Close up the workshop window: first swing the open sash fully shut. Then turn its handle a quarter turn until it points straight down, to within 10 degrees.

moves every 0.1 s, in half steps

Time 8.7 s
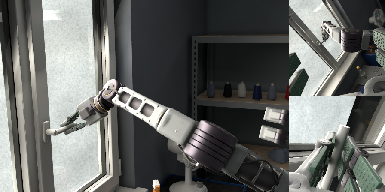C511 R434584561424556534552583478016e541572467 L563542397463507593589531533112e593632311

hold
hold
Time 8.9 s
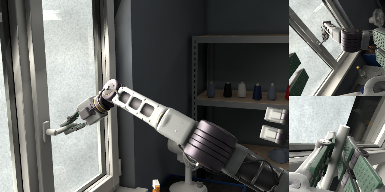C511 R434584561425556534552583478016e541572467 L563542397463507593589531533112e593632311

R496512505489504505500
R494518506479504508500
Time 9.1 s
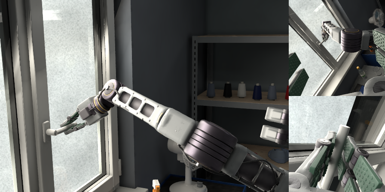C511 R434584561424556534552583478016e541572467 L563542397463506593589531533112e593632311

R493530504466504514500
R492538502453504519500
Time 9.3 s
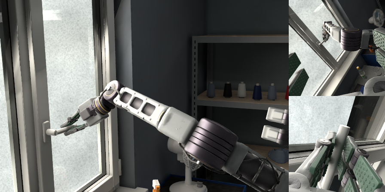C511 R434586561422556529548583471016e541571468 L563542397463506593589531533112e593632311

R490542499450504522500
R489542497450504522500
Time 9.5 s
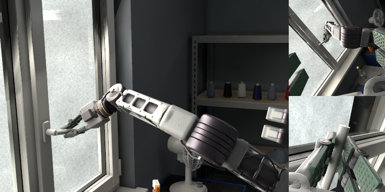C511 R434589561419554522543581460016e542569470 L563542397463506593589531533112e593632311

R489540493450504522500
R486540490450504522500
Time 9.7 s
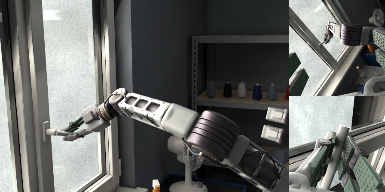C511 R434592560416551515538577450016e543567472 L563542397463506593589531533112e593632311

R485538488449504520500
R483536484449502520500
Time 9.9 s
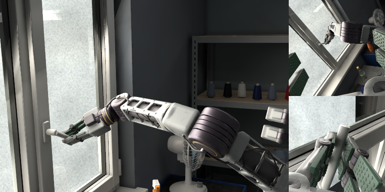C511 R433595559412548508534572439016e544566474 L563542397463507593589531533112e593632311

R482534483449502520500
R480532479449502520500
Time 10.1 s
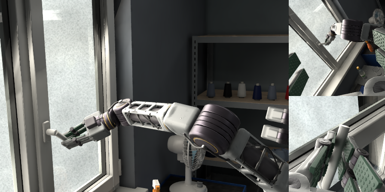C511 R432597557410543502529565430016e545564476 L563542398463507593589531533112e593632311

R479530478449502520500
R478528476449502520500
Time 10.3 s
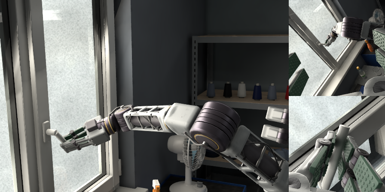C511 R432599556407537497525557422016e545563478 L563542398463507593589531533112e593632311

R479524473450502519500
R477522470449500520500
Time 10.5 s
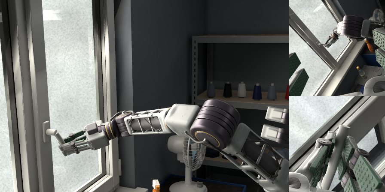C511 R431601553405531493522547415016e546562480 L563542398463507593589531533112e593632311

R476518468449500520500
R476516468450500519500
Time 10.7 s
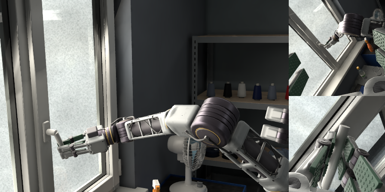C511 R430603551403524489519537409016e546561482 L563542398463507593589531533112e593633311

R476512465452500520500
R475508464452500520500
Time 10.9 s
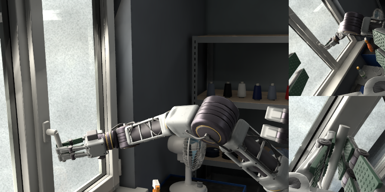C511 R429604549402516487517526405016e547561484 L563542398463507593589531533112e593633311

R475504464452498520500e502494534
R476500465455498518500
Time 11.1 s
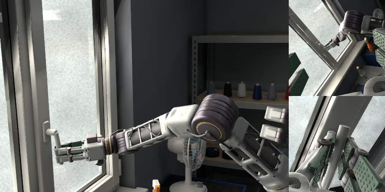C511 R427605546401509485516515402016e547560486 L563542398463507593589531533112e593632311

R478498469461498517500
R480496472468498513500
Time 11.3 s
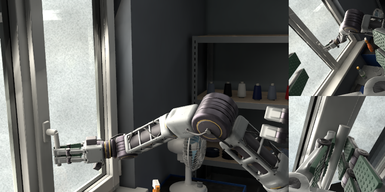C511 R427605545401504485515507401016e547559488 L563542398463507593589531533112e593632311

R483494476472498512500
R481494477474498511500
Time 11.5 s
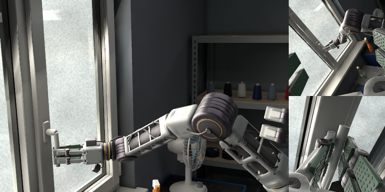C511 R426605544401501485515503401016e548559489 L563542398463507593589531533112e593632311

hold
hold
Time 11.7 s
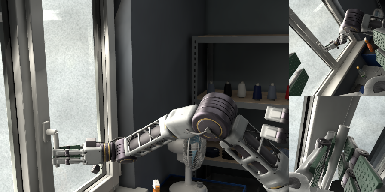C511 R426605543401500485515501401016e547559489 L563542398463507593589531533112e593632311

hold
R488494488489498505540
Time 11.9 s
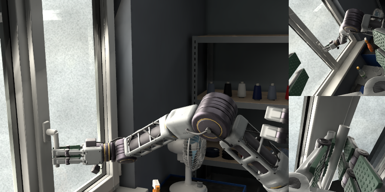C511 R426605543401500485515501401017e547559489 L563542398463507593589531533112e593632311

R490494495492498502500
R497496499
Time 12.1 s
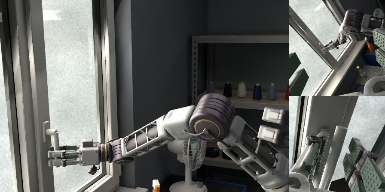C511 R423605542401500484516500401046e547559489 L562542397463507593589531534112e593632311

R511494503
R526490508
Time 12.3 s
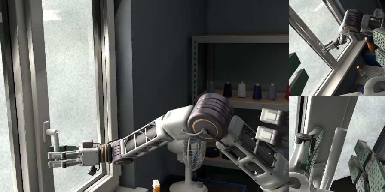C511 R424605542401499484516499401056e547559490 L561542398463507593589531533112e593632311

R536490509
R549492507
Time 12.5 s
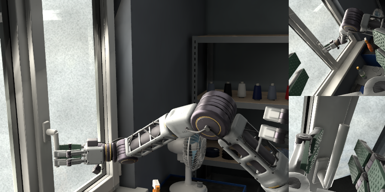C511 R429605544401499484516498401056e549558490 L563542398463507593589531533112e593632311

R561496504
R566498504
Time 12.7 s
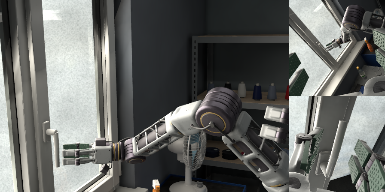C511 R436605545401499484516498401056e551555489 L563542398463507593589531533112e593632311

R569498505
R560498505
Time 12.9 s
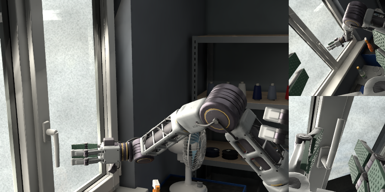C511 R443605546401499484516498401056e554553489 L562542398463507593589531533112e593632311

R545496508
R524496504
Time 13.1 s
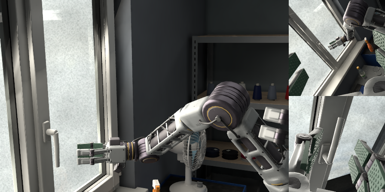C511 R446605546401499484516498401056e556551489 L563542398463507593589531533112e593632311

hold
R503496498
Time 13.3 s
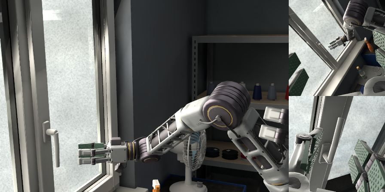C511 R447605547401499484516498401056e556551489 L563542398463507593589531533112e593632311

hold
hold
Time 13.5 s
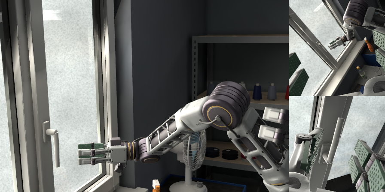C511 R447605546401499484516498401056e556551488 L562542398463507593589531533112e593632311

hold
hold
R506494499
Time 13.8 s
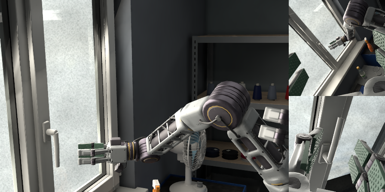C511 R447605546401499484516498401056e556551488 L563542398463507593589531533112e593632311

hold
R503494498
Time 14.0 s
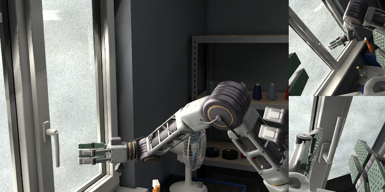C511 R447605546401499484516498401056e557551488 L563542398463507593589531533112e593632311

hold
hold
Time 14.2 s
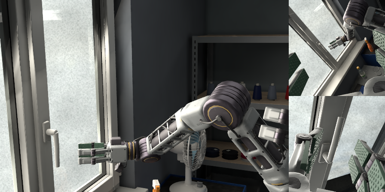C511 R447605546401499484516498401056e557551488 L563542398463507593589531533112e593632311

hold
hold
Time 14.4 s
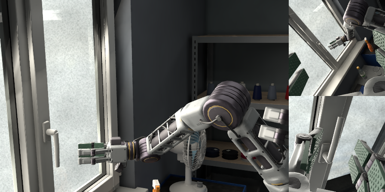C511 R447605546401499484516498401056e557551488 L562542398463507593589531533112e593632311

hold
hold
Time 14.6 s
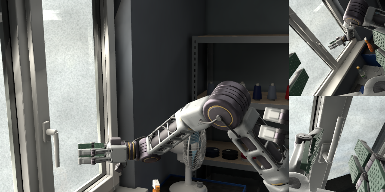C511 R447605546401499484516498401056e557551488 L563542398463507593589531533112e593632311

done
